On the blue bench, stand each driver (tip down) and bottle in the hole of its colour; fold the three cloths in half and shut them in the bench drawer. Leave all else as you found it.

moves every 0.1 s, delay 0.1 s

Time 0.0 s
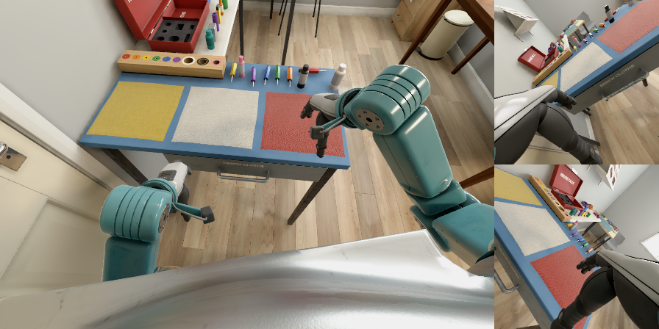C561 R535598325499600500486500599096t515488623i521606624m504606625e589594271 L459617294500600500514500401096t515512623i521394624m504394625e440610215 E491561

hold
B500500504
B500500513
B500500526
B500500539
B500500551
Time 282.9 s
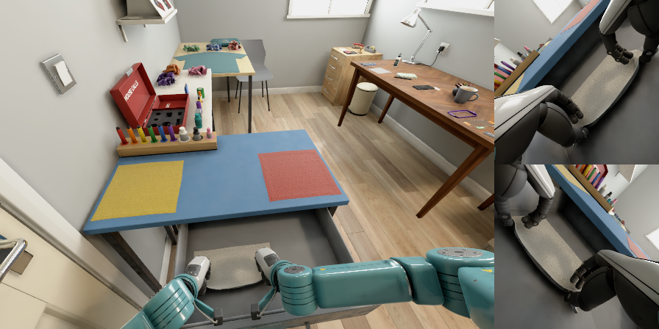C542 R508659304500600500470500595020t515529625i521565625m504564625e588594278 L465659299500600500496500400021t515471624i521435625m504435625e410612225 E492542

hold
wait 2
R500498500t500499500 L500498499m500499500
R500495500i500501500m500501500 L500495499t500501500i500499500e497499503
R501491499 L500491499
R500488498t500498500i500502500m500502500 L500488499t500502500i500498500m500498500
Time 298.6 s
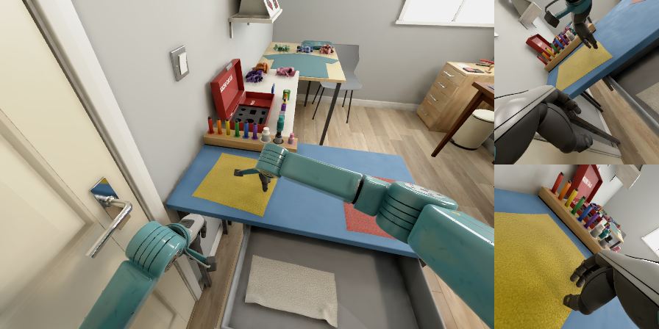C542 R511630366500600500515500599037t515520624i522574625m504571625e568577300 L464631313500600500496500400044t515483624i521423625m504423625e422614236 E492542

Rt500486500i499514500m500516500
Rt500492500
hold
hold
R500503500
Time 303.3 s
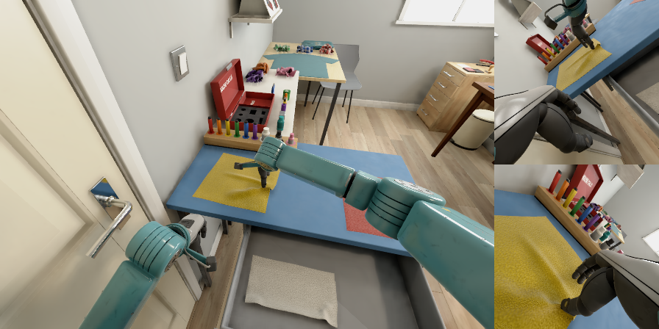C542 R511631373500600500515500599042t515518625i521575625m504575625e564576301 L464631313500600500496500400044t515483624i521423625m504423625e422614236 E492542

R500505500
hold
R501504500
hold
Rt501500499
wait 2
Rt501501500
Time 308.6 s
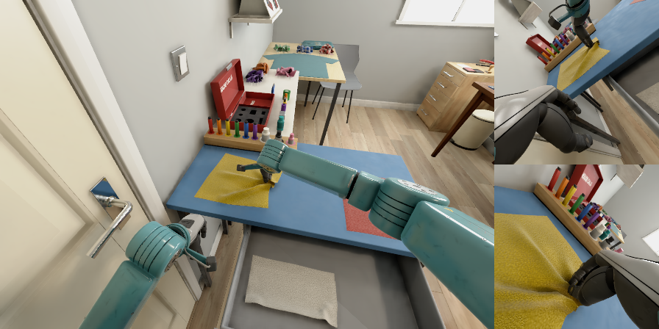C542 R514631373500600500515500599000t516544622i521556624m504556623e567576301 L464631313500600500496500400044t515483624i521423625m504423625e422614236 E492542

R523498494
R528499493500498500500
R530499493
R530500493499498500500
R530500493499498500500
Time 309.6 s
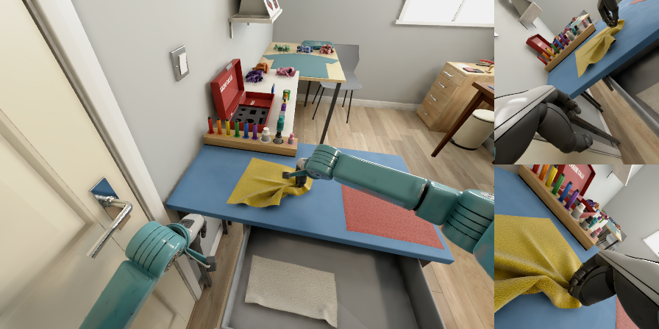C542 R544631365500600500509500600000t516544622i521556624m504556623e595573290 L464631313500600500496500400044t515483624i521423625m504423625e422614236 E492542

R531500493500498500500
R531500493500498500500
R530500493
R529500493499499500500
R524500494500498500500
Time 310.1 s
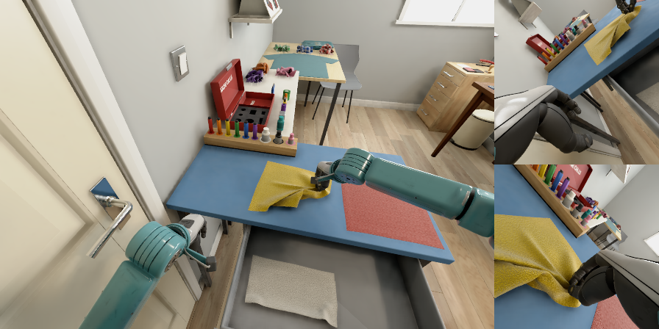C542 R559631362500600500507500600000t516544622i521556624m504556623e605570284 L464631313500600500496500400044t515483624i521423625m504423625e422614236 E492542

R518500495
R510500498
R503500500
hold
hold
hold
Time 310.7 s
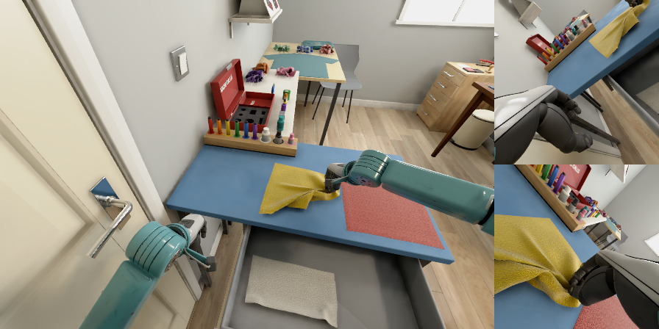C542 R565631360500600500505500600000t516544622i521556624m504556623e609568280 L464631313500600500496500400044t515483624i521423625m504423625e422614236 E492542

R499500500
R497500501 B499500498
R494500503500499500500 B499499495
R491500504500498500500 B499498493
R488500506500498500500 B499498491
R485500507500498500500 B498498489
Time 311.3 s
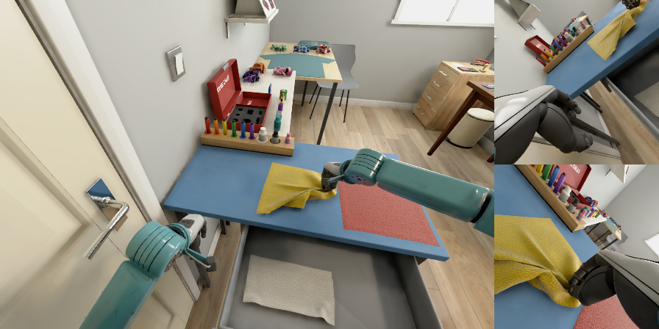C542 R562631361500600500503500600000t516544622i521556624m504556623e608569281 L464631313500600500496500400044t515483624i521423625m504423625e422614236 E492542

R482500508500497500500 B498498487
R480500508500497500500e487501512 B497497485
R478500510500497500500 B497496483
R476500510500496500500 B497496481
R473500510500496500500 B497496480
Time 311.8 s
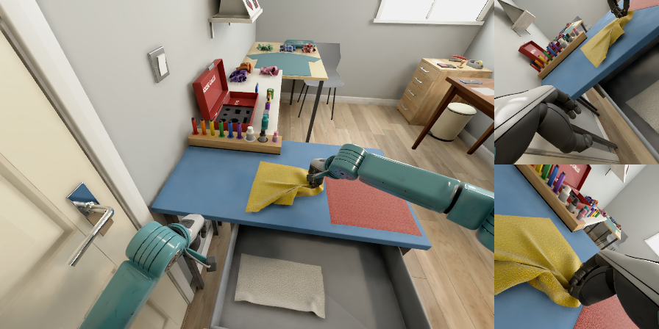C542 R551631366500600500498500600000t516544622i521556624m504556623e601570288 L464631313500600500496500400044t515483624i521423625m504423625e422614236 E492542

R471500510500496500500 B496496479
R470500510501495500500 B496496478
R469500510501495500500 B496496477
R468500510500495500500 B496496477
R467500510500495500500 B496496477
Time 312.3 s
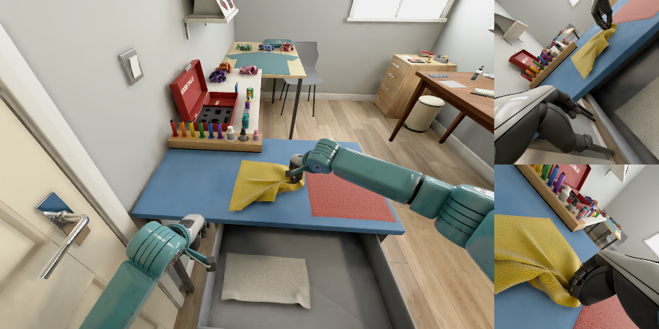C542 R534631372500600500488500599000t516544622i521556624m504556623e587573295 L464631313500600500496500400044t515483624i521423625m504423625e422614236 E492542

R467500509500495500500 B496495477
R468500508500495500500 B496495477
R468500507500495500500e475497511 B496496477
R468500506501496500500 B496496477
R469499506501496500500 B496496479
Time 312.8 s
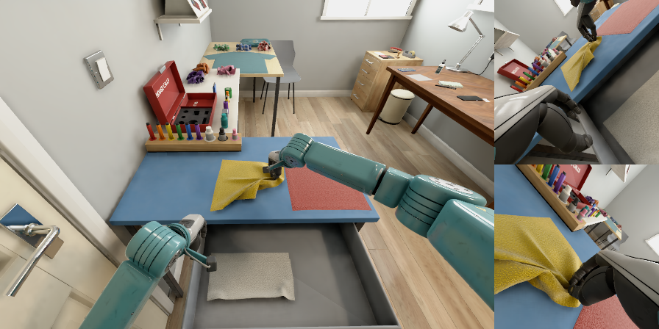C542 R517631376500600500480500598000t516544622i521556624m504556623e574573301 L464631313500600500496500400044t515483624i521423625m504423625e422614236 E492542

R472499505500496501500 B497496480
R474500504500496501500 B497496481
R475500504500496500500 B497496483
R478500504500497500500 B497497485
R480500503500497500500 B498498486
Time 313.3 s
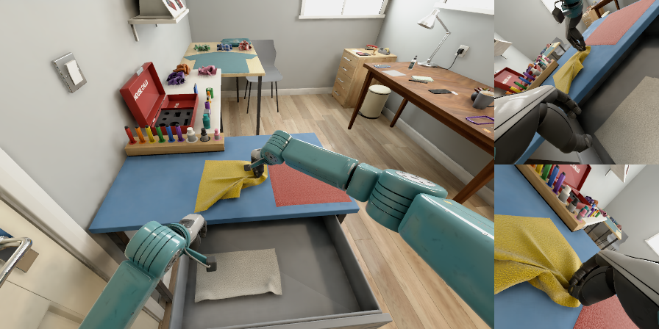C542 R505630378500600500473500596000t516544622i521556624m504556623e563572303 L464631313500600500496500400044t515483624i521423625m504423625e422614236 E492542

R483500502 B498498488
R486500501501498500500 B498498490
R490500501501498500500 B499498492
R493500501 B499499495
R495500501 B499500498
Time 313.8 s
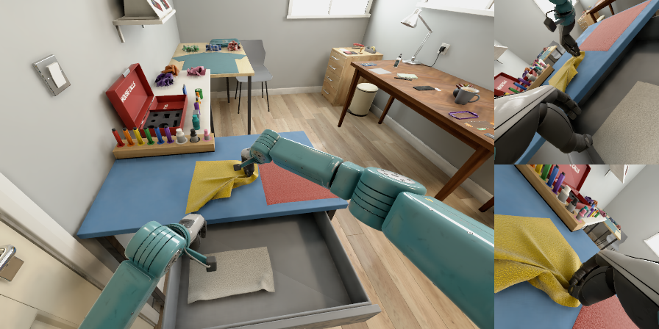C542 R497631379500600500470500595000t516544622i521556624m504556623e555572304 L464631313500600500496500400044t515483624i521423625m504423625e422614236 E492542

hold
hold
hold
hold
hold
hold
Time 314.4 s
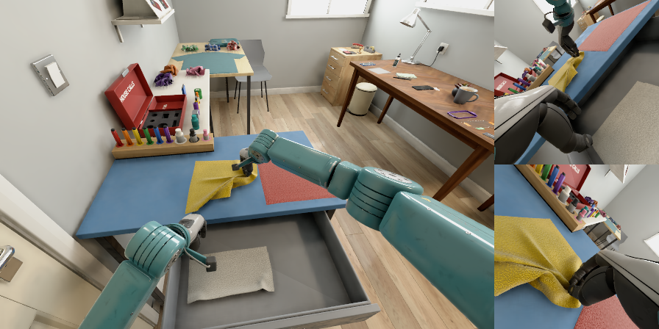C542 R496631379500600500470500595000t516544622i521556624m504556623e554572304 L464631313500600500496500400044t515483624i521423625m504423625e422614236 E492542

R500500500
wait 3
L499497508500501500500e494496511
L497494517t500501500m500499500e488491521
L494490528500502500500e491488529
L493488536500503500500
L493489541500503500500
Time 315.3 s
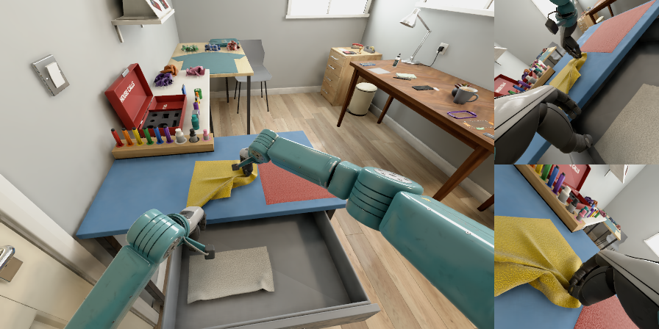C542 R496630379500600500470499595000t516544622i521556624m504556623e554572304 L463629319500600500494500400045t515483624i521423625m504423625e419611244 E492542

L494492543500503500500e494481535
L493495545e493478535
L492498547e495476534
L494499548e499475532
L493500549e505475531
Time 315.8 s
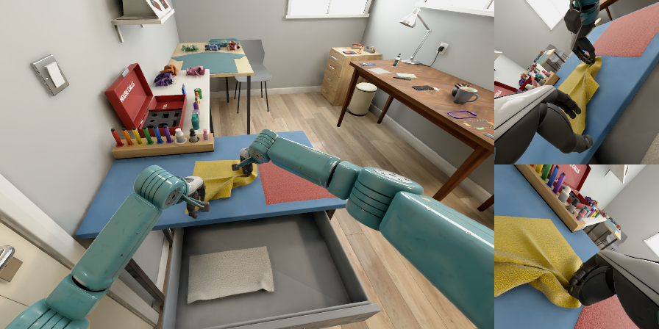C542 R496630379500600500470499595000t516544622i521556624m504556623e554572304 L459625342500600499490499401045t515483624i521423625m504423625e418601262 E492542

L493500549e511476529
L493500548
L494501543
L495504537
L496508527
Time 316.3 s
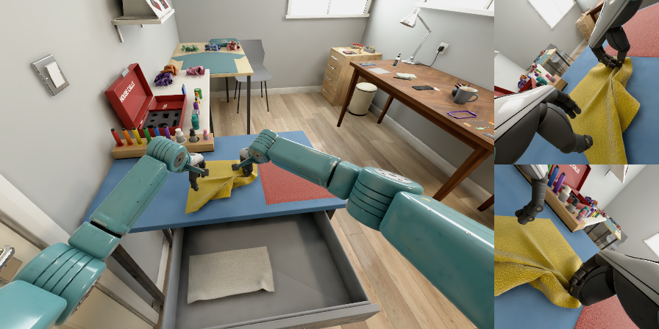C542 R496630379500600500470500595000t516544622i521556624m504556623e554572304 L455625369500600499490499401045t515483624i521423625m504422625e426584280 E492542

L498511518
L499511510
L499509506
L500508503
L500508501
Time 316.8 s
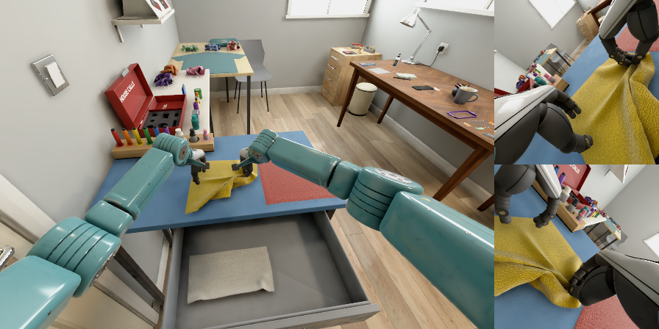C542 R496630379500600500470500595000t516544622i521556624m504556623e554572304 L454629376500600499490499401045t515483624i521423625m504422625e430580283 E492542

L500507500
L500506499
L500504499
L500503500
L500503500i500499500
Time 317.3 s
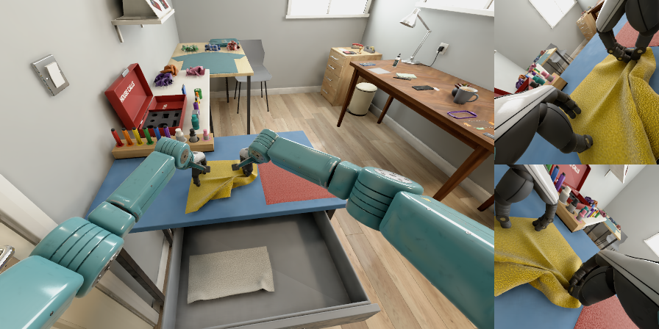C542 R496630379500600500470499595000t516544622i521556624m504556623e554572304 L454632377500600500490500400045t515483624i521423625m504422625e431580283 E492542

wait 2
Lt500498500i500501500
Lt500493500i500504500m500502500
Lt501489499i500506500m500503500
L500503499t501488498i500507499m500504499
Lt501486497i500510498m500506499
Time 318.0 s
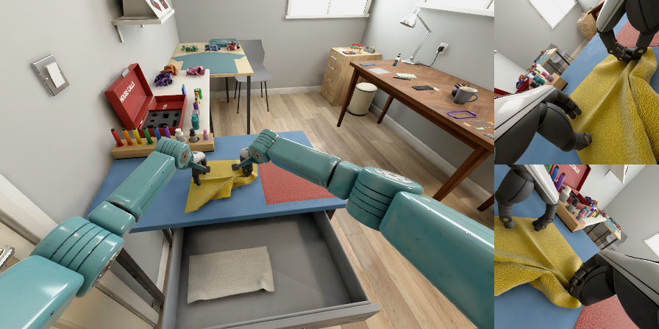C542 R496630379500600500470500595000t516544622i521556624m504556623e554572304 L454632377500600501490500400034t516475623i521427625m504425625e431580283 E492542

Lt500492498m500505499
Li500507499m500504500
Lt500499501m500504500
Lt500499501i500502501
Li500502500
Lt500496500i500503500m500505500
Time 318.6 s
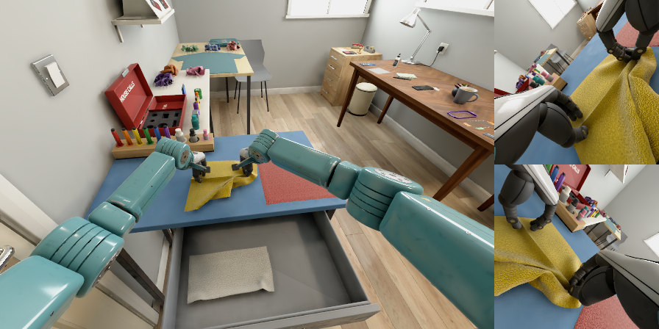C542 R496630379500600500470500595000t516544622i521556624m504556623e554572304 L454632377500600500490500401019t516467622i521436624m504429624e431580283 E492542

Li500504499m500505499
Lt500496499i500504499m500505499
Lt500496499i500504500m500506500
Lt500498499i500502500m500504500
Lt500500501
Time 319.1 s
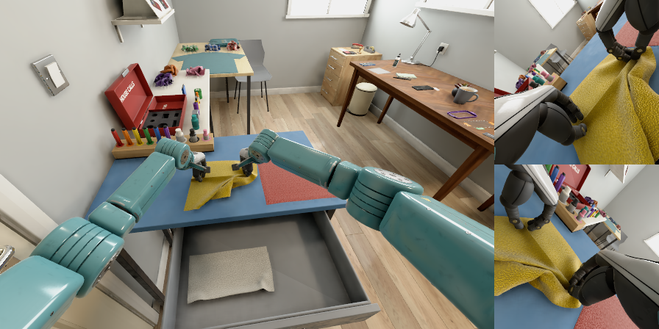C542 R496630379500600500470500595000t516544622i521556624m504556623e554572304 L454632377500600500490500401009t516462622i521441624m504435624e431580283 E492542

Lt499503501i500499501m500502500
Lt499504501i500498501
Lt500504501i500498501
Lt500503501
Lt500507502i500493502m500499501
Lt500502501i500497501
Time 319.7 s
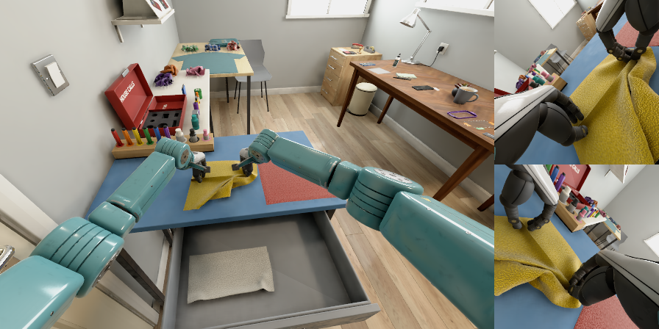C542 R496630379500600500470499595000t516544622i521556624m504556623e554572304 L454632377500600500490500401014t515467624i521440625m504435625e431580283 E492542

Lt500497500i500501500m500501500
Lt500495499
Lt501490497i500506498m500504499
Lt501484495i500509497m500506498
Lt501486495i499509497m500506498
Lt501490496
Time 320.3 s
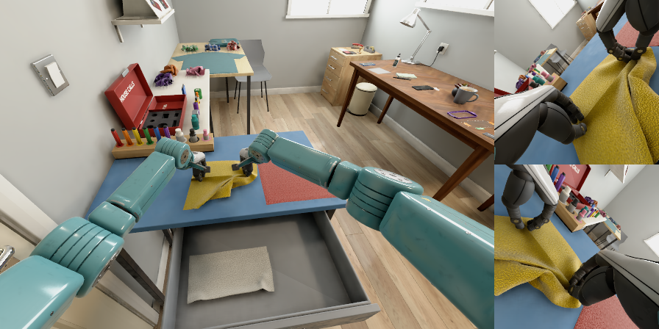C542 R496630379500600500470500595000t516544622i521556624m504556623e554572304 L454632377500600500490500401004t516459622i521444623m504437624e431580283 E492542

Lt501490496i499507497m500503499
hold
Lt501490496i500508498m500502500
hold
Lt501490496
Lt501489496i500509497m500502500
Lt501488496
Li499510497
Lm500502499
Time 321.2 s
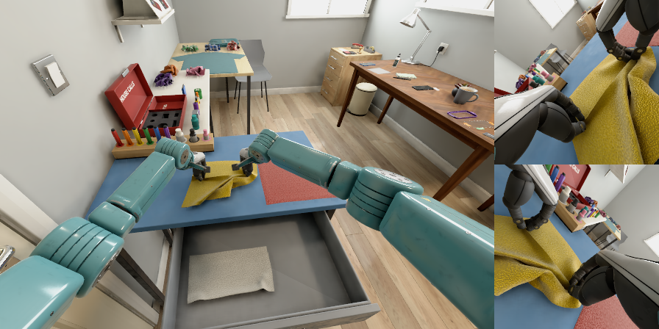C542 R496630379500600500470499595000t516544622i521556624m504556623e554572304 L454632377500600500490500400000t516458622i521444624m504443623e431580283 E492542

R500499500 L500502500t501487495i499511496
R500497500 L499500500500499500500m500502499
R500494501 L499497500500498500500
R500490501 L500493500500498500500
R500486500 L500489500500498500500m500502500
R500483500 L500487500500498500500
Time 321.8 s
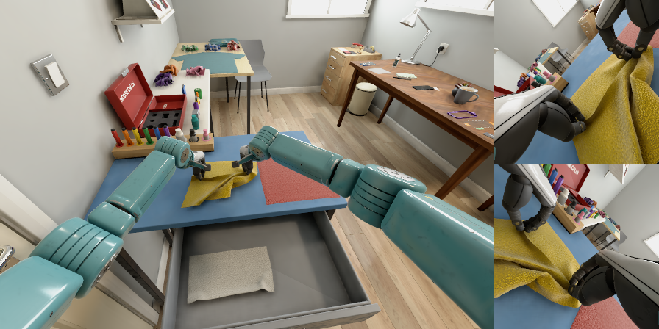C542 R496627379500600501470499595000t516544622i521556624m504556623e555571304 L454631376500600500492500400000t516458622i521444625m504444623e431580283 E492542

R500480500499500500500 L500487499500498500500
R500478500 L500486499500498500500t502486495i500511496
R500477500 L499484498m500502499
R500477500 L499481498i499512496
R500476499 L500480497t501486494m500503499
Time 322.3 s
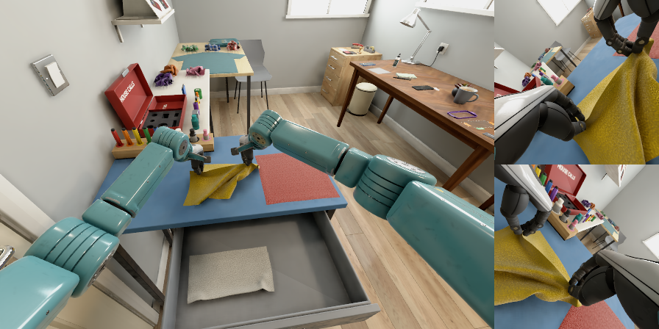C542 R496616379500600500470500595000t516544622i521556624m504556623e557567306 L454623376500600500495500400000t516458623i522444625m504444624e429580283 E492542

R501476499 L500479497
R501477498 L500479497t502485494i500513495
R501477497 L500479497i500513495
R500477496e505487503 L500479496m501503499
R500476497 L500479496
